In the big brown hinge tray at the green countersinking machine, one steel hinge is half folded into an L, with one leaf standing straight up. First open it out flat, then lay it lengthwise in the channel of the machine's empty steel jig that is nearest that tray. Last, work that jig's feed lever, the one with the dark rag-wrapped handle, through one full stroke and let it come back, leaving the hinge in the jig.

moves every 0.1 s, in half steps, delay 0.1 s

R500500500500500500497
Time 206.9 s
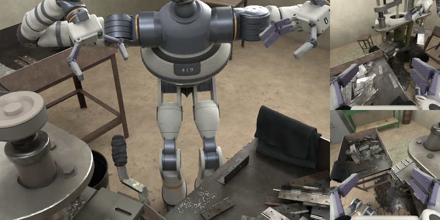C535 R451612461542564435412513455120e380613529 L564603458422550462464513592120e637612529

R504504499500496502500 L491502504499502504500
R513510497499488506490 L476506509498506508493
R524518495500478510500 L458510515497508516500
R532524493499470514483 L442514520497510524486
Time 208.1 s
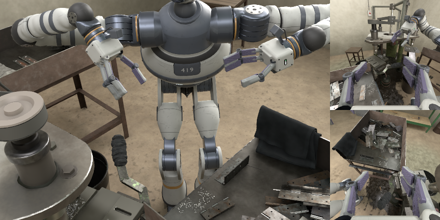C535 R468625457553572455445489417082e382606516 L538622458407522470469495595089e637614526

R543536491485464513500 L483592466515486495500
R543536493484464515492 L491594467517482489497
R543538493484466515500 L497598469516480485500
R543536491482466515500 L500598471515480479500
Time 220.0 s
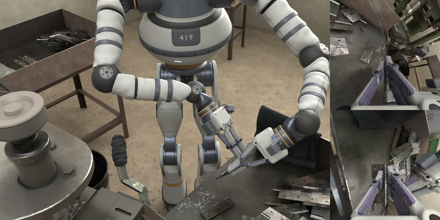C535 R543685449554564445544423453009e447630480 L536681430419557488447436555002e606634499

hold
hold
L500500500500500500500
hold
hold
R502500500
hold
hold
R500500500
hold
hold
L500500500500500500524
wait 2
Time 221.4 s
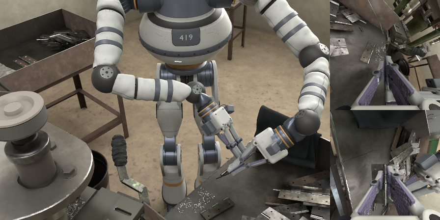C535 R543686449554564445544423453009e447631480 L536681430419557488447437556002e606634499

hold
hold
hold
R500498500500500500500
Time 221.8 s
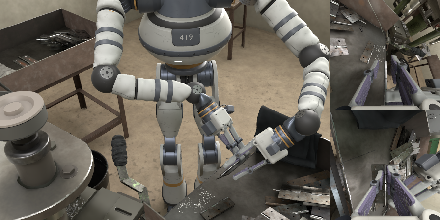C535 R543686449554564445544423453009e447630480 L536681430419557488447436556030e606634499

hold
L510494502502498500500
L525482506e523480505
R490498498502498502500 L547462508502500500505e543458508
R471496492505496507500 L565444510e558438509
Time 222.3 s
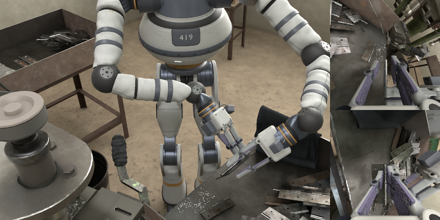C535 R543686449554564446544423453009e447630480 L539679431419557487446436555030e608633500

R444492486509494514500 L572434510502500500539e561428511
R418490480514492520500 L566430508e552432514
R401488474517490524500 L556430508500500502540e540444515
R393486472519490527500 L550428507500502502540
